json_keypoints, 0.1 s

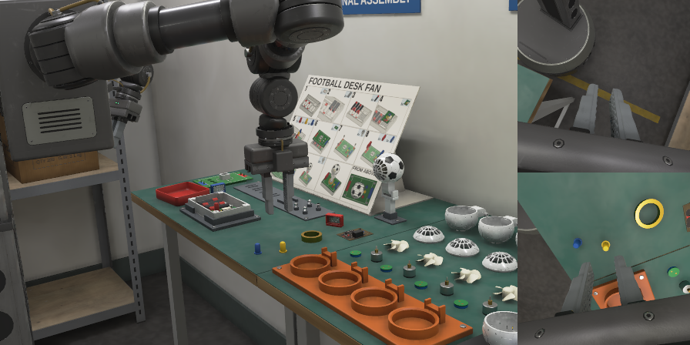R 412 -251 93, -1 0 -100, 100 -5 -1, 27. L 212 442 119, -46 -18 -87, -37 93 0, 16. Base. Camera -32 -1339 469, 34 91 -25, 93 -37 -6
{"right": {"points": [412.6, -251.6, 212.7, 388.6, -250.1, 92.8, 435.3, -252.3, 92.6]}, "left": {"points": [267.2, 463.5, 222.9, 205.0, 458.3, 118.9, 218.2, 424.8, 118.9]}, "base": [0.0, 0.0, 0.000]}

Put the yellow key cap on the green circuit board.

{"right": {"points": [412.6, -253.8, 185.2, 392.9, -248.0, 65.1, 433.0, -259.5, 65.2]}, "left": {"points": [267.0, 463.3, 223.1, 204.8, 458.1, 119.1, 218.0, 424.6, 119.1]}}
